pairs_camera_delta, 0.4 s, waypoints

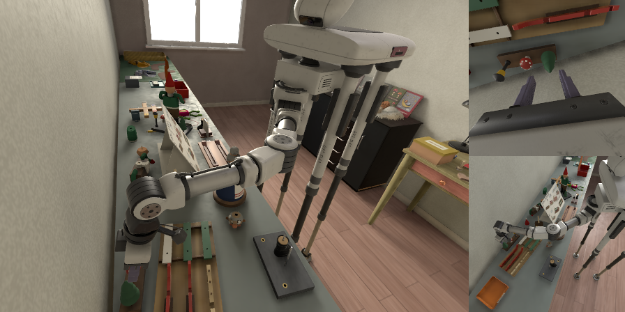R -241 264 557, -32 82 48, 26 57 -78, 47. Base. Camera 716, 9 -83 -55

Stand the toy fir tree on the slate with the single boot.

position x=-22 y=+24 z=+5 rotation rx=-0.5 ry=-1.0 rz=-0.6 | base forward=+0 left=+0 turn_left=+0.0
